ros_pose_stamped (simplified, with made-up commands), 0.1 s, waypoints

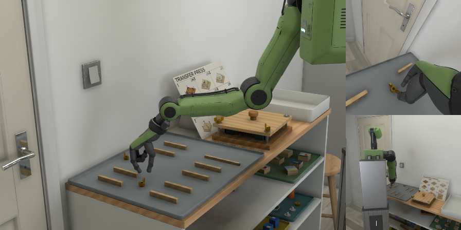R 595 -177 58, -7 13 -99, 96 -24 -10, 7, tips 15 31 125, 16 62 125, 6 44 74, -10 40 66. Base. Camera 631 1408 766, -8 -95 -31, -100 9 -2
pose: {position: {x: 0.5948, y: -0.1772, z: 0.0578}, orientation: {x: -0.788, y: -0.611, z: -0.011, w: 0.072}}
gripper: {position: 0.0071}
thumb: {thumb_x: 0.0150, thumb_y: 0.0307, thumb_z: 0.1245}
index: {index_x: 0.0156, index_y: 0.0619, index_z: 0.1252}
middle: {middle_x: 0.0064, middle_y: 0.0436, middle_z: 0.0739}
ring: {ring_x: -0.0095, ring_y: 0.0403, ring_z: 0.0660}
base: {forward: 0.0000, left: 0.0000, turn_left: 0.000}

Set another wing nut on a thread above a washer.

pose: {position: {x: 0.5963, y: -0.1766, z: 0.0476}, orientation: {x: -0.788, y: -0.612, z: -0.012, w: 0.073}}
gripper: {position: 0.0076}
thumb: {thumb_x: 0.0149, thumb_y: 0.0308, thumb_z: 0.1245}
index: {index_x: 0.0149, index_y: 0.0627, index_z: 0.1248}
middle: {middle_x: 0.0064, middle_y: 0.0435, middle_z: 0.0739}
ring: {ring_x: -0.0095, ring_y: 0.0403, ring_z: 0.0659}
